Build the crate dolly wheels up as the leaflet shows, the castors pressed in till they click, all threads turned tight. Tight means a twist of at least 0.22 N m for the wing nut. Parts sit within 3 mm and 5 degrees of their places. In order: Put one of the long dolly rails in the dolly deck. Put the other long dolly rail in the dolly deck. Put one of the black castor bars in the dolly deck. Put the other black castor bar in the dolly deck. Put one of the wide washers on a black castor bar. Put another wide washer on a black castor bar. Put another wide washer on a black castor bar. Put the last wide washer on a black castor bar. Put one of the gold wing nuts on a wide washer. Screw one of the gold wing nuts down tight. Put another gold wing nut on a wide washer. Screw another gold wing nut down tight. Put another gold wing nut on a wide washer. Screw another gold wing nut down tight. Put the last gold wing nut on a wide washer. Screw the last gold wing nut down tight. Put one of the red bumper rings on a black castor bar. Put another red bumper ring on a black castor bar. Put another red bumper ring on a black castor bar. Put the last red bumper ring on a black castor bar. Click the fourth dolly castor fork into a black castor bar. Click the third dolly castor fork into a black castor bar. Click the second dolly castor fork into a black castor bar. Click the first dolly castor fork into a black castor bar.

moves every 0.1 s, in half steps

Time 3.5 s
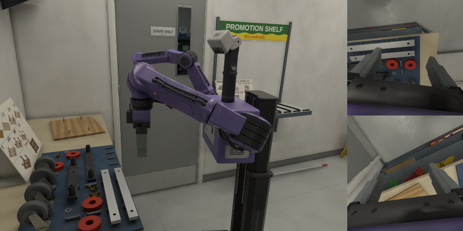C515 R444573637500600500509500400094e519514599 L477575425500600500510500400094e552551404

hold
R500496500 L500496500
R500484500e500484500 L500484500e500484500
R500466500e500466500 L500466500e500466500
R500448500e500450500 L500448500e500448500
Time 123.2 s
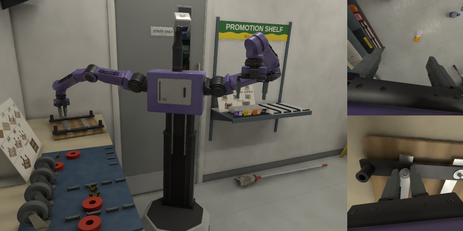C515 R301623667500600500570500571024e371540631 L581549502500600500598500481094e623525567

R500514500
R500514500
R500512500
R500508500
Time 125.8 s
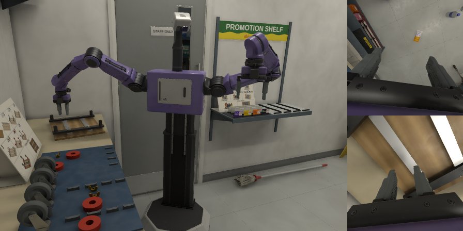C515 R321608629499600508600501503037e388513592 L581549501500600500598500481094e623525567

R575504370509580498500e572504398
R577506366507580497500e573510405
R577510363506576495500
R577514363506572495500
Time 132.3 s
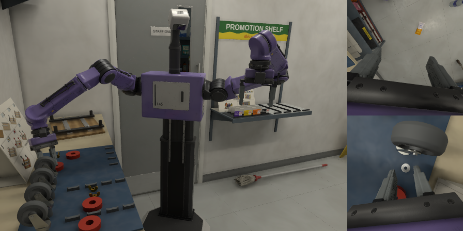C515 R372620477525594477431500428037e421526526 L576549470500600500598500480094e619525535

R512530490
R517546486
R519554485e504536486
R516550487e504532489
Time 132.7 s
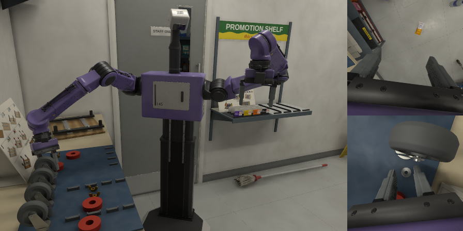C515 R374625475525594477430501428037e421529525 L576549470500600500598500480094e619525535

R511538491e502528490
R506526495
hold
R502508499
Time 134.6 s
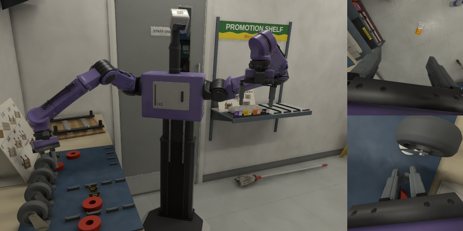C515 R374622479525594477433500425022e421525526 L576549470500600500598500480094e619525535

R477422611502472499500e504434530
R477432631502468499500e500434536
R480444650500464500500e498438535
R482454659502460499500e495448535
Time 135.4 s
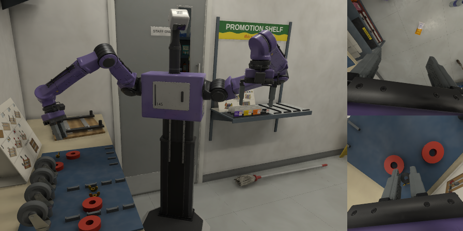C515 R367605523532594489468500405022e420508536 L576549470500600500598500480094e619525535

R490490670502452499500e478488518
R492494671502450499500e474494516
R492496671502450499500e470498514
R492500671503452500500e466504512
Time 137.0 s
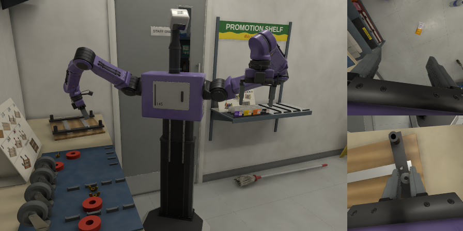C515 R362611620530594516549499413022e389514555 L576549470500600500598500480094e619525535

Re485514507
R498514504
hold
hold
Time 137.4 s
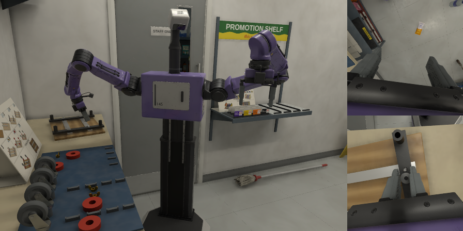C515 R362614621530594517550500413022e387516556 L576549470500600500598500480094e619525535

hold
R507508505
R513516510
R517526515
R514532514
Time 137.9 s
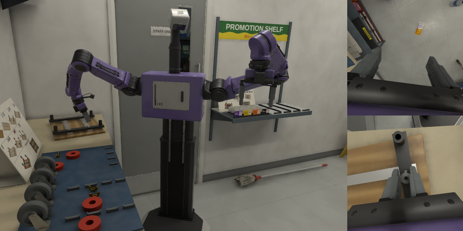C515 R363616623529594517550500413022e386516556 L576549470500600500598500480094e619525535

R510532510
R505526503
R503516500
R500508500
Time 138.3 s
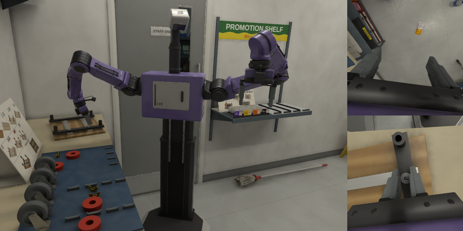C515 R364620624530594517550500413022e384518558 L576549470500600500598500480094e619525535

hold
R500500500498500501500
hold
hold
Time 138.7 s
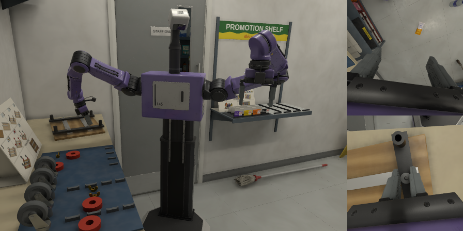C515 R364621624529594517550500413022e384518558 L576549470500600500598500480094e619525535

hold
R500502500
hold
R500506500
R500508500
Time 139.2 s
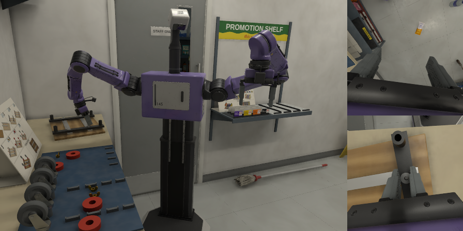C515 R364621624529594517550500413022e384518558 L576549470500600500598500480094e619525535

R500512500
R500514500
R500514500
R500512500
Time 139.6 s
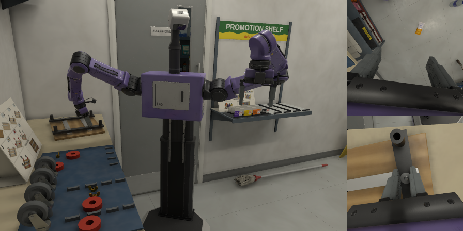C515 R364623624529594517550500413022e383518559 L576549470500600500598500480094e619525535

R500508500
hold
R500502500
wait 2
R500500500500500500514
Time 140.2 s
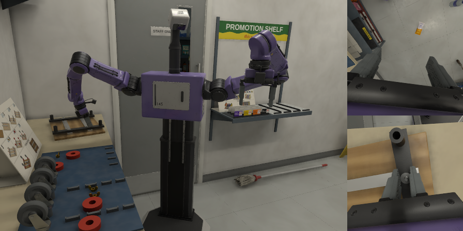C515 R364624624529594517550500413022e382519559 L576549470500600500598500480094e619525535

hold
hold
hold
R497492500
R493478498
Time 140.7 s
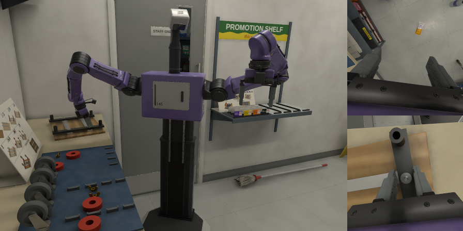C515 R364624624529594517550500413036e382519559 L576549470500600500598500480094e619525535

R487462484500498500500
R485452466500496500500e533480468
R486450434498490501500e551476451
R488454399500486503500
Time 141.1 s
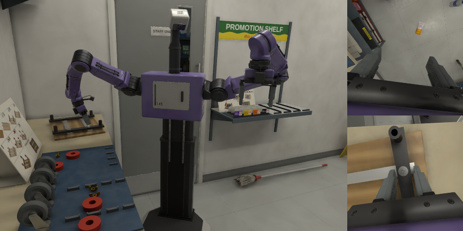C515 R362617619528594517552500414036e387516555 L576549470500600500598500480094e619525535

R491460368498480504518
R496468349498476504500e600468432
R499474336495472504500e603472437
R504482333494470505500e604480444
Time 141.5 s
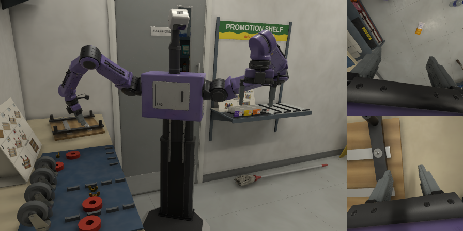C515 R361612597524595520562501421054e402511544 L576549470500600500598500480094e619525535

R507486330494468505500e602484451
R511490329494466505500e598488462
R515490328491464505500e593490469
R520492327491462505500e588494475
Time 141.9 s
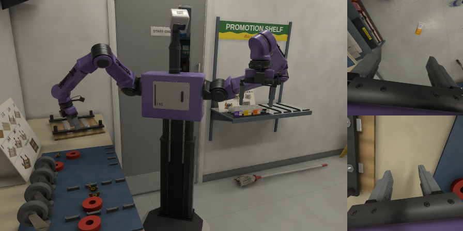C515 R362610571517596521575501434054e418509537 L576549470500600500598500480094e619525535

R525494328491460505500e583498479
R531496328491458505500e579500483
R538498331488456504500e573504485
R545498333488456504500e565504491
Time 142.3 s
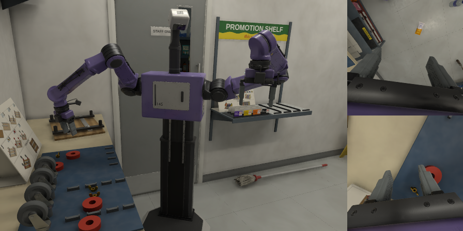C515 R366609544510598520588501452054e431509533 L576549470500600500598500480094e619525535

R552500335488454502500e545490505
R560500336488454502500e525480516
R566500336488454502500e511474520
R571500340487456503500e506480513
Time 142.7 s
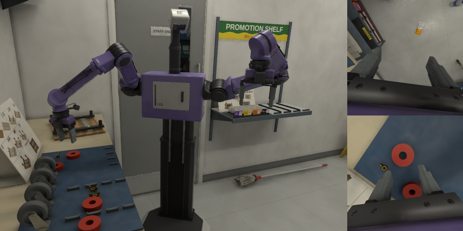C515 R375609518504599516597500476054e437507534 L576549470500600500598500480094e619525535

R578500342486456501500e505490506
R585502347487456500500e498498501
R590502347487458500500e502510493
R595504354489458499500e501518486
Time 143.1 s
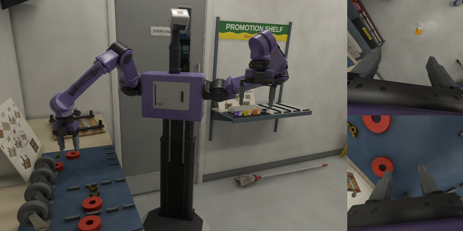C515 R388609494500599511600500500054e438506535 L576549470500600500598500480094e619525535

R601504357489460499500e502526480
R606506361490462498500
R607508362489466496500e497542471
R611510364490468498500e501556466
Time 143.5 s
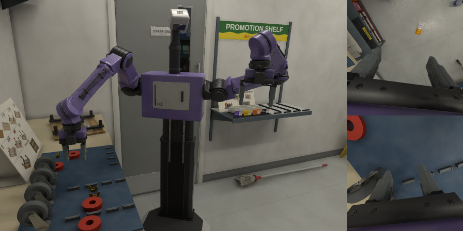C515 R404610471499600506598500521054e439512531 L576549470500600500598500480094e619525535

R609512371490470498500e504564463
R605516379492474496500e509580460
R595520395493478498500
R577526414495482497500
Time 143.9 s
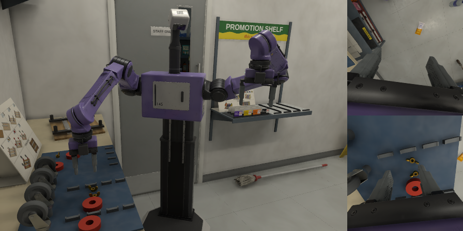C515 R421612452499600502594500535054e440523525 L576549470500600500598500480094e619525535

R555532440496488498500
R529536466
R513530484
R503520495
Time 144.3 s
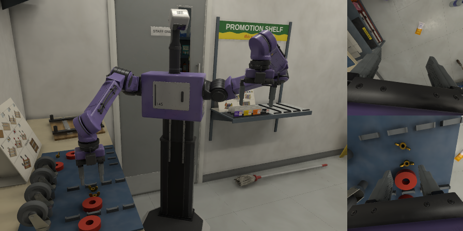C515 R428617444500600501592500540054e440533522 L576549470500600500598500480094e619525535

hold
hold
hold
R501510502
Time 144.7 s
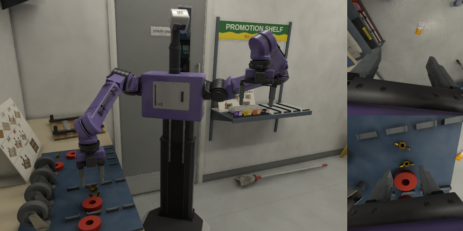C515 R428618444500600500592500540054e440534521 L576549470500600500598500480094e619525535

R504522502
R505540503
R504550502
R501552502
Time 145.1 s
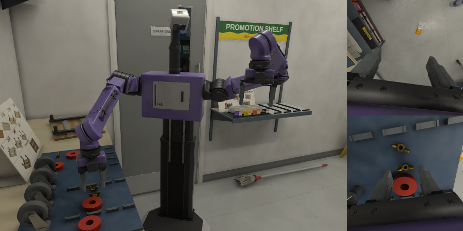C515 R429623444500600500592500540054e440536521 L576549470500600500598500480094e619525535

R500546500
R500536500
R501526502
R500516500
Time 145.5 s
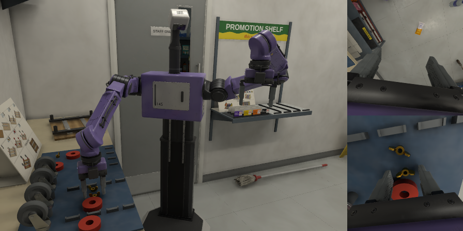C515 R429630444500600500592500540054e440541520 L576549470500600500598500480094e619525535

hold
hold
R500500500500500500460
R500500500500500500460
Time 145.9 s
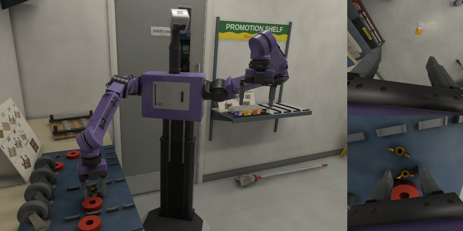C515 R429631444500600500592500540054e440542520 L576549470500600500598500480094e619525535

R500500500500500500460
R500500500500500500490
R500498500500500500490
R500498500500500500490
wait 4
R498486501
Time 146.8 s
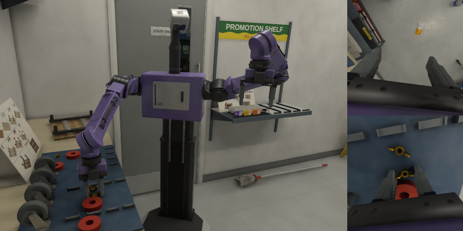C515 R429631444500600500592500540039e440542520 L576549470500600500598500480094e619525535

R497468503
R490448513500502500500
R480436529
R462434551500504500500
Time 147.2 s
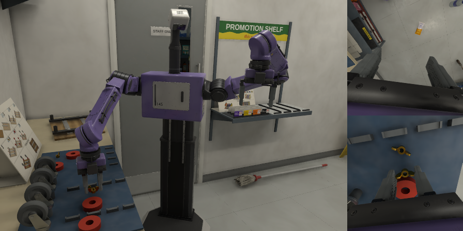C515 R428625445500600500592500539039e440535521 L576549470500600500598500480094e619525535

R445436575500506500500e487388538
R428446599
R415454618502508499500
R409462630503508500500
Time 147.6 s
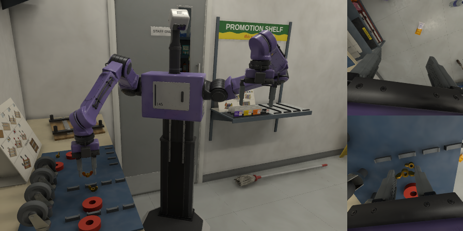C515 R418615459500600499593501537039e438517528 L576549470500600500598500480094e619525535

R406470635503510500500
R406476638503510500500
R404482639503510500500
R405486641502510499500e461440560
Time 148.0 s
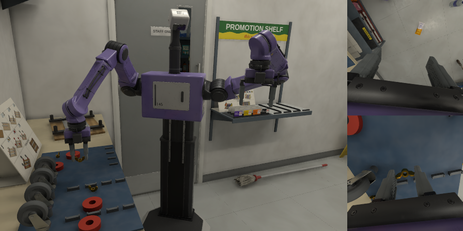C515 R403611480500600500595500531039e432503538 L576549470500600500598500480094e619525535

R407490642502512499500
R408492644502512499500e466456556
R408494644503512500500
R411496644501512502500
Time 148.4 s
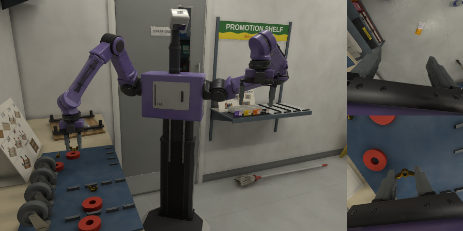C515 R388609502500600500597500526039e426495548 L576549470500600500598500480094e619525535

R414498644501512502500
R416500647501514502500
R417502649503512500500
R419502651503512500500e454484560
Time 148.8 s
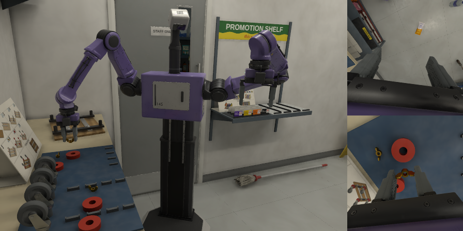C515 R375609525500600500598500519039e418490558 L576549470500600500598500480094e619525535

R421502651503512500500e454488560
R424500651501512502500e456490564
R425500653501512502500e455494562
R427502654501512502500e464500545
